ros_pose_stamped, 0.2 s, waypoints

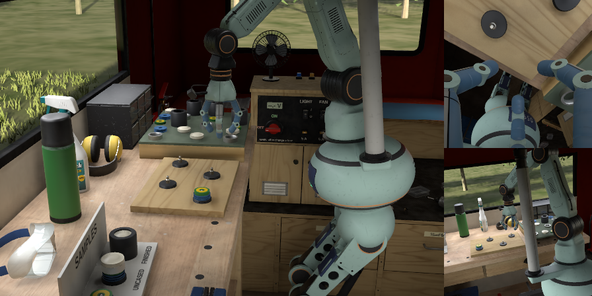R 346 208 144, 1 0 -100, 4 -100 0, 54, tips 0 -35 147, 30 18 147, -30 18 147. Base. Camera 184 1693 609, 10 -94 -33, -99 -11 0
pose: {position: {x: 0.3461, y: 0.2083, z: 0.1438}, orientation: {x: -1.000, y: -0.018, z: -0.003, w: 0.001}}
gripper: {position: 0.0539}
thumb: {thumb_x: 0.0000, thumb_y: -0.0351, thumb_z: 0.1466}
index: {index_x: 0.0301, index_y: 0.0176, index_z: 0.1466}
middle: {middle_x: -0.0303, middle_y: 0.0175, middle_z: 0.1465}
base: {forward: 0.0000, left: 0.0000, turn_left: 0.000}

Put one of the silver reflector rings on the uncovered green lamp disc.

pose: {position: {x: 0.3409, y: 0.1537, z: 0.1406}, orientation: {x: -1.000, y: -0.018, z: -0.002, w: -0.004}}
gripper: {position: 0.0536}
thumb: {thumb_x: 0.0000, thumb_y: -0.0354, thumb_z: 0.1466}
index: {index_x: 0.0298, index_y: 0.0174, index_z: 0.1466}
middle: {middle_x: -0.0303, middle_y: 0.0176, middle_z: 0.1465}
base: {forward: -0.0001, left: 0.0002, turn_left: 0.000}
